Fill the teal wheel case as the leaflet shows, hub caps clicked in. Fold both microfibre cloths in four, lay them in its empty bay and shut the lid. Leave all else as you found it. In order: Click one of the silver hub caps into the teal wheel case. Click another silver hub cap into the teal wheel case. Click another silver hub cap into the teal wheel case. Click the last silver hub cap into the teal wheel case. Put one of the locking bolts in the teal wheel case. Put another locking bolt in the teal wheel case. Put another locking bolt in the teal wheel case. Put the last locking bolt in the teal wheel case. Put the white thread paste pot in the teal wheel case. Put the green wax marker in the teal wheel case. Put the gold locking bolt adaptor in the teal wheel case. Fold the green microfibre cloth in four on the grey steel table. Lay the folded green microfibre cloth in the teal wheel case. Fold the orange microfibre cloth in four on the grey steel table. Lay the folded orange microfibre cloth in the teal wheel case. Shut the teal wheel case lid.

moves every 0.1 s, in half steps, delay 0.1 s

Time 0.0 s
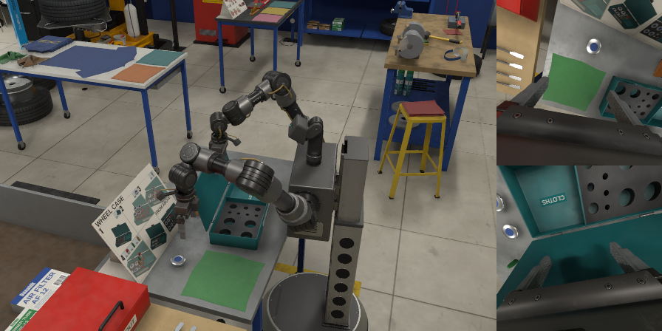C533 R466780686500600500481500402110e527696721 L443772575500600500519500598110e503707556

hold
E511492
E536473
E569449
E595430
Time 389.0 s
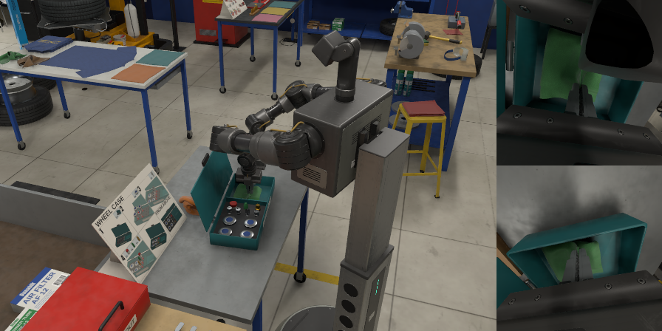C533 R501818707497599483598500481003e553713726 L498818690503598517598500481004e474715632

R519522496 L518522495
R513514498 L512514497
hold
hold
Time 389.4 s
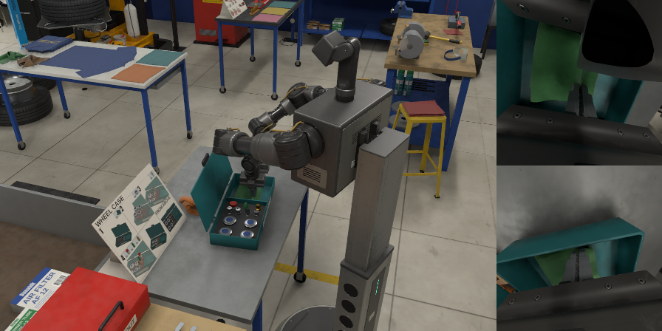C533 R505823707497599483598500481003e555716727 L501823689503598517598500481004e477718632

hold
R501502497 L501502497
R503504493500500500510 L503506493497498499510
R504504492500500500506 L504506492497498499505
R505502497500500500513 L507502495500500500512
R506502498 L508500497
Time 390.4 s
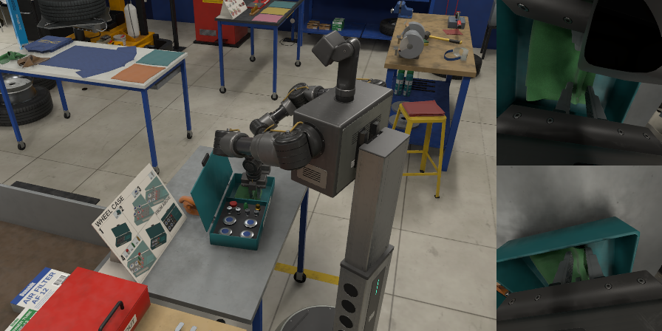C533 R507823705497599483598500481024e556717728 L503824688503599517598500481024e477719632

R511498498 L511500498
R512498497 L512498497
R513496498 L515496497
R515490497 L515490497e502490506
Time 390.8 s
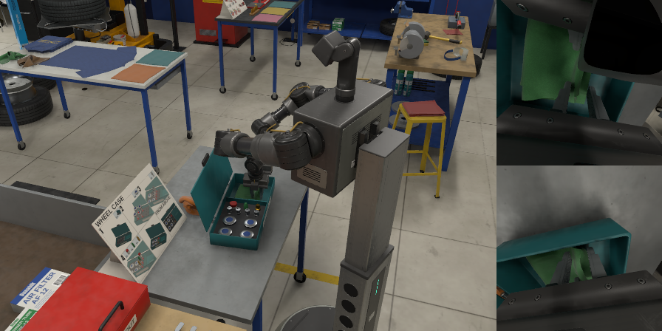C533 R509823705497599483598500481030e558717729 L506823687503599517598500481030e478720632

R513482498 L513482498e498482508
R509468499 L509466499
R503450501 L502450499
R498432508 L494434492
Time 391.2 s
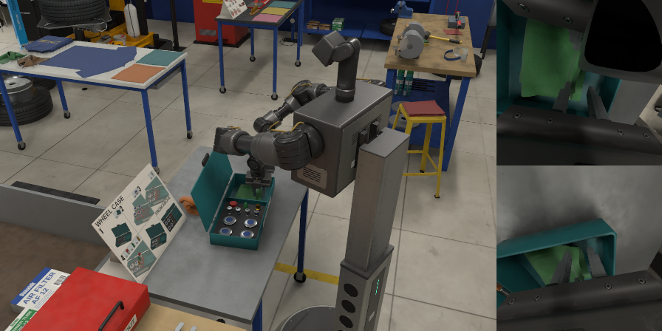C533 R512820705497599483598500481030e560714732 L508820687503599517598500481030e477716633

R497426517e509444523 L490426482
R495440521502496499500e503448515 L487438475497500499500
R495460525504492499503 L487458467493500500500
R494466531507488500500 L487462456491500501500
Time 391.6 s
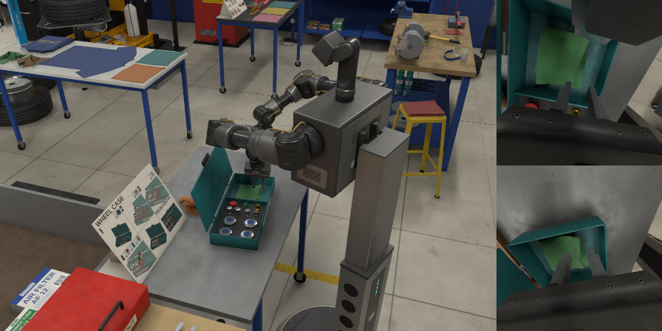C533 R511806708497599484598500482030e562704736 L507806684503599517598500481030e471707631

R491460540507488500500 L483454446491500501500
R490460546509486499500 L480452436489500502500e468458478
R491464550510484500500 L481456430489500502500e470458477
R490470553510484500500 L483460426488500501500e470462474
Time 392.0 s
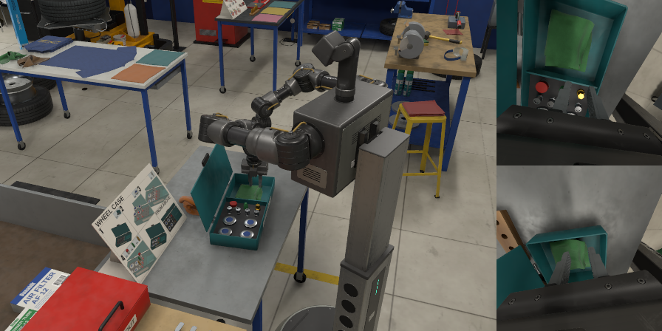C533 R510799714498599488599501489033e561697737 L504798675502599511598500481030e464700627

R491476557509482499500 L483466426488500501500
R490484560507482500500 L486472430489500502500
R490488563507482500500 L486476434491500501500
R491492562507484500500 L491482448493500500500
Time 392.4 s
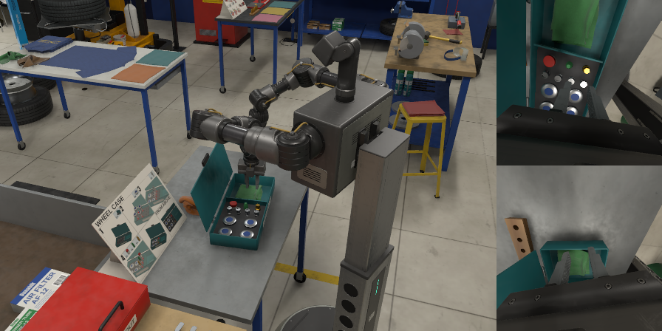C533 R508793727499600495600501503033e560691737 L500790658500600504598500481030e458693621

R490494553507486500500 L494486463494500502500
R492494542506488498500 L496492481496500501500
R496496529504492499500
R497498517503496501500 L500500500
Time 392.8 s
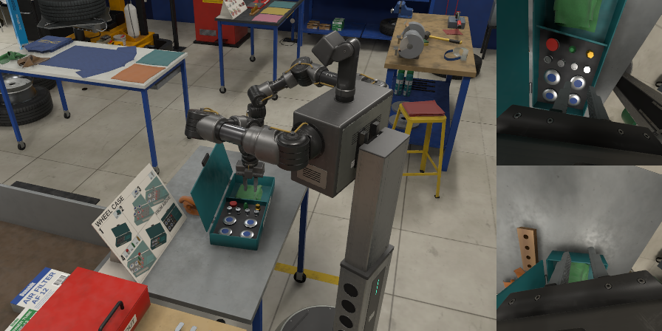C533 R506792738500600499599500514033e558690736 L498787650500600500598500481030e455691618

hold
hold
R502500499
hold
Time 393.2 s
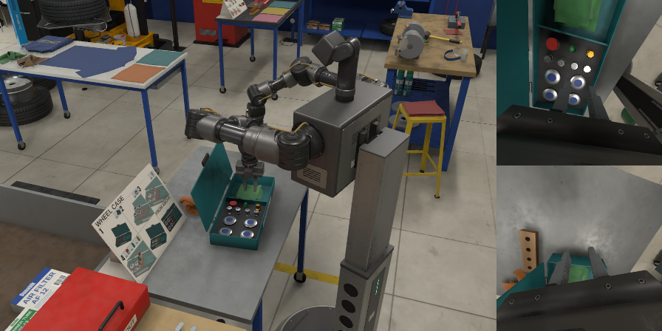C533 R505792740500600500599500516033e558690736 L498787650500600499598500481030e455691617

hold
hold
R518492509500500500503
R540482519500498500504
R562470530
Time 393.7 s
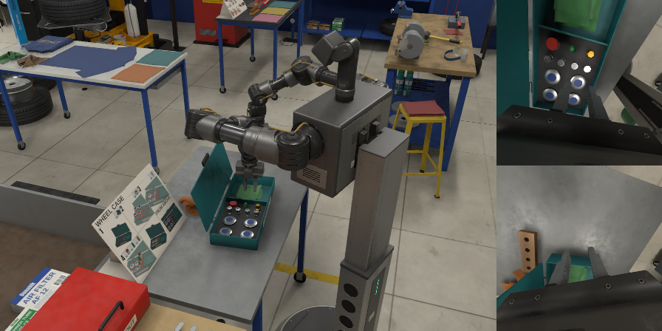C533 R508791741500600500599500516033e559689737 L498787650500600499598500481030e455691618

R578464539500498500500e572460545
R584462544500498500503e579456545
R584462542499498498505
R582462541499498498500
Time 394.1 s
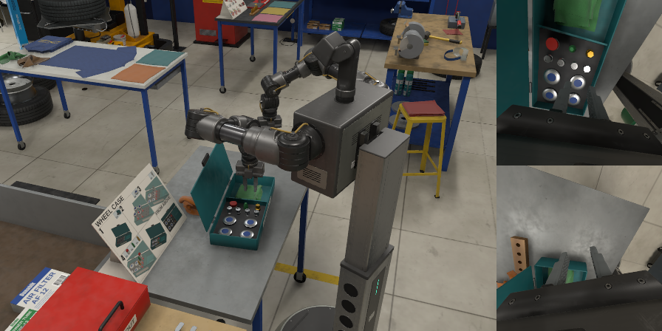C533 R523783749500600501598500517042e573682746 L498786650500600499598500481030e455691617

R583464540499496498500
R582462541
R582462541500498500505e588484522
R584462542500498500500e593488519
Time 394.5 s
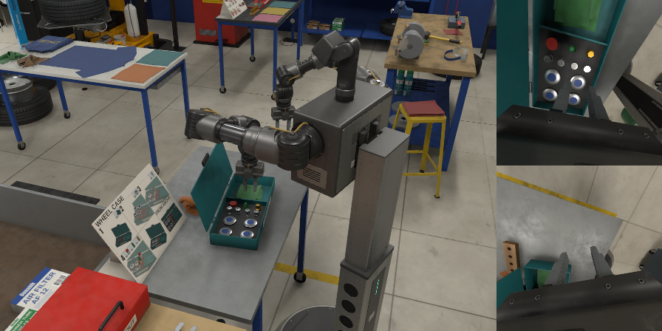C533 R540776758500600500598500519047e591675752 L498787650500600499598500481030e455691617

R584462542
R583462543500498500500
R583462543499496498505
R582462541
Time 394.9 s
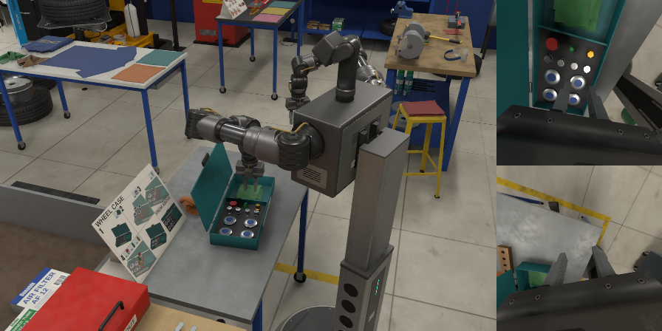C533 R558768767499600500598500521052e610672755 L498787650500600499598500481030e455691617

R582462541500498500500
R584464542500498500500
R584464542500498500505e566486491
R583462543502498499500
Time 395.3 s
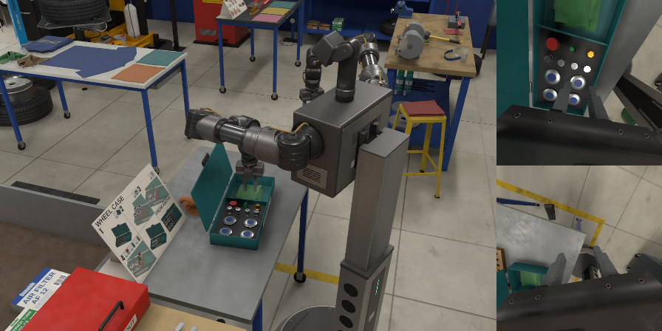C533 R575760775499600500597501523057e626670754 L498787650500600499598500481030e455691617

R579462541502498499500
R577464537499498498500
R570468535499498498500
R555474528
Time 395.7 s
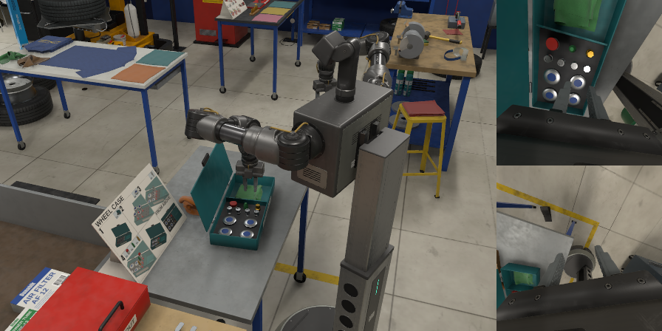C533 R592752784500600500597501524057e639668751 L498787650500600499598500481030e455691617

R538482520502498499503
R520490511
hold
hold
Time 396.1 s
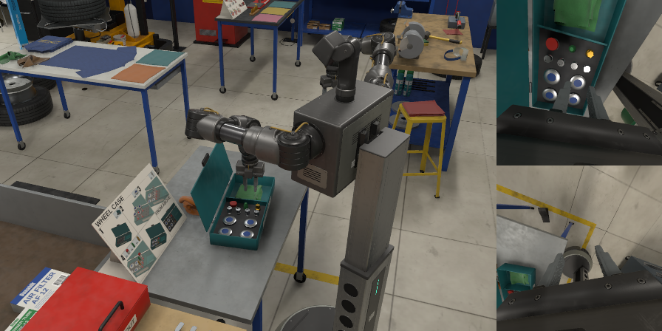C533 R599749787500600500597500526060e645668750 L498787650500600499598500481030e455691617

hold
hold
hold
hold
B500500504
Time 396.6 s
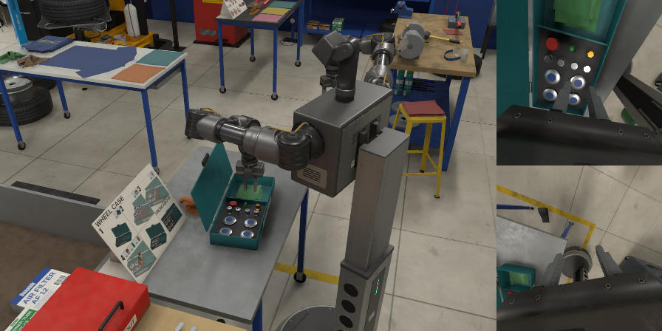C533 R599749787500600500597500526060e644668750 L498787650500600499598500481030e455691617

B500500512
B500500522
R496500498 B500500532
B500500540
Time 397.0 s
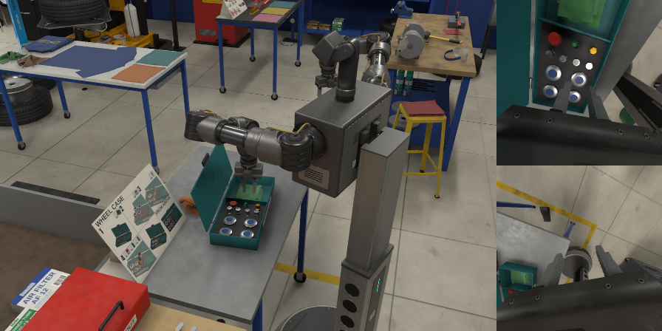C533 R591749788500600500595500530060e640668752 L496786646500600499599500486030e455691613

R495498499 L498500497 B500500547
B500500555
B500500562
L499500498 B500500567
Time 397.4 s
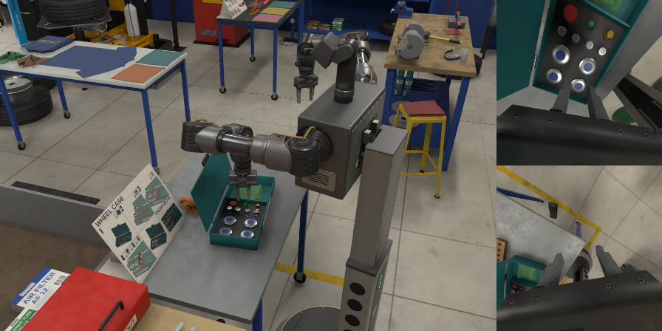C533 R562749786500600500590500543060e618668757 L490787632500600499600500500030e454691595

R498498496 B500500572
B500500576
B500500581
R500500498 B500500582
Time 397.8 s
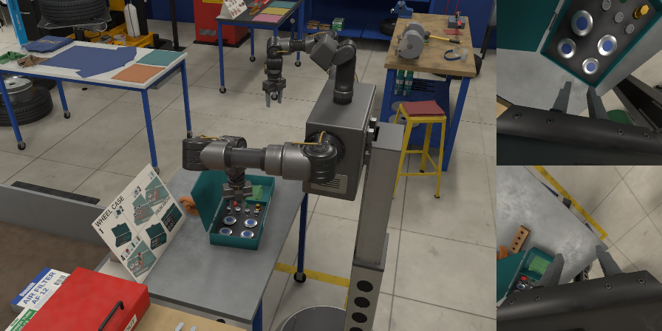C533 R522749776500600500578500562060e584668760 L486787610500600499598500522030e458691567

L502500498 B500500583
R500498498 B500500583
B500500583
B500500582
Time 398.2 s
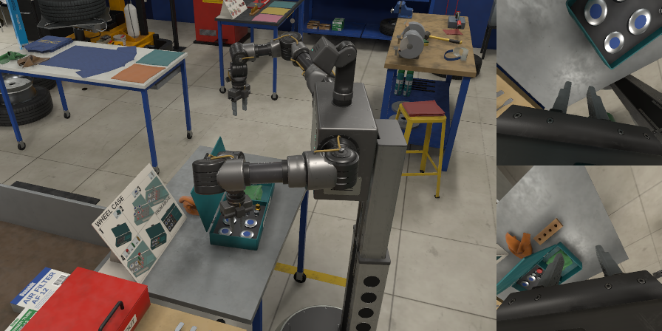C533 R481749754500600500561500579060e545668755 L486787585500600499589500545030e470691536

L500500498 B500500578
R502500500 B500500574
B500500570
B500500564
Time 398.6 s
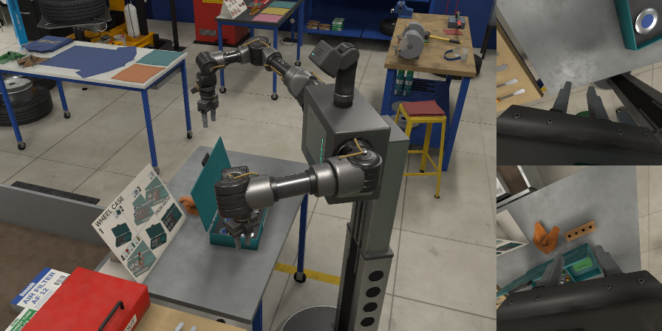C533 R452749729500600500543500590060e510668740 L492787564501600500578500563030e488691510

B500500558
B500500550
B500500542
R503500504 L501500503 B500500535
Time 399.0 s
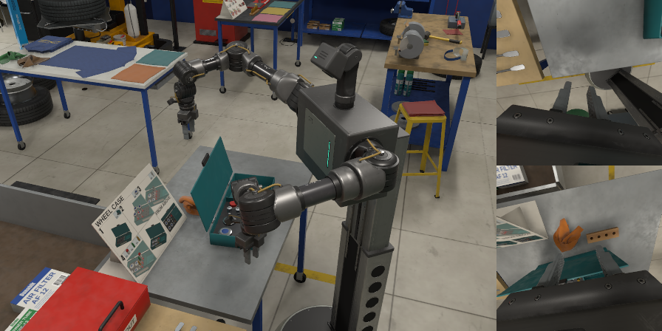C533 R430749701500600500526500597060e487668725 L500787547501600500565500576030e506691495

B500500526
B500500517
R503500504 L498498503 B500500508
hold
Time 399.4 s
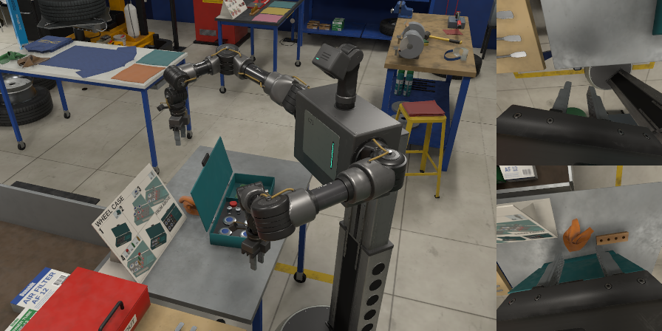C533 R423749691500600500519500598060e477668716 L504787541501600500559500581030e514691488

R501500503
hold
L501500498
hold
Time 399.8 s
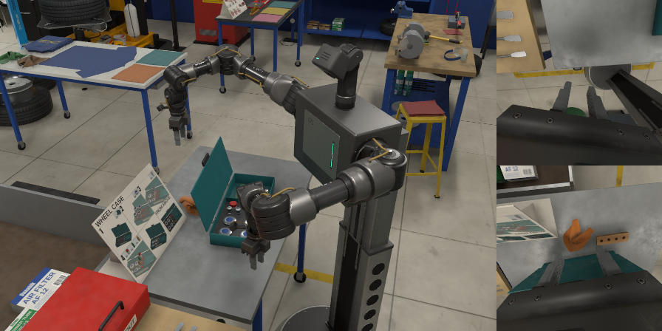C533 R424750691500600500519500598060e477668716 L504787541501600500559500581030e515691488

hold
hold
hold
R496516500
R490536497
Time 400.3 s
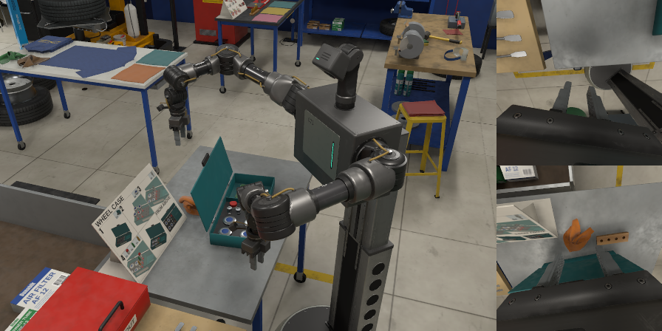C533 R424749691500600500519500598060e477668716 L504787541501600500559500581030e515691488

R485556494
R481568493
R481576493
R481576493
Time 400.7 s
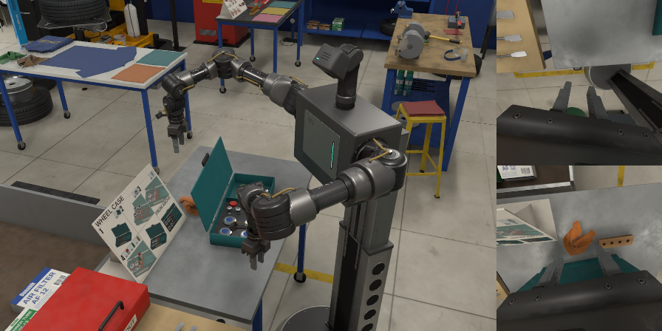C533 R421760690500600500519500598060e473672713 L504787541501600500559500581030e515691488

R482576494e479548481
R487576495e483554486
R492580498
R494580499
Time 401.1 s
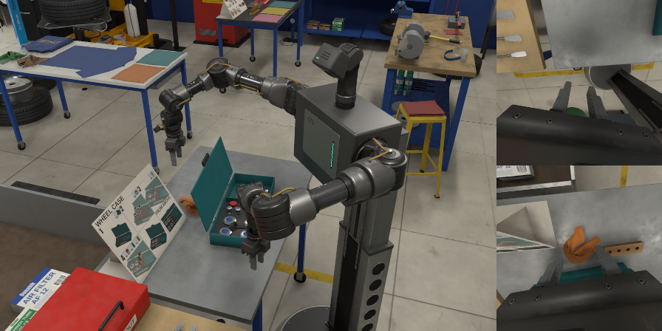C533 R417774689500600500519500598060e469681709 L504787541501600500559500581030e515691488

R497578501
R498576499
R501578498
R501578498
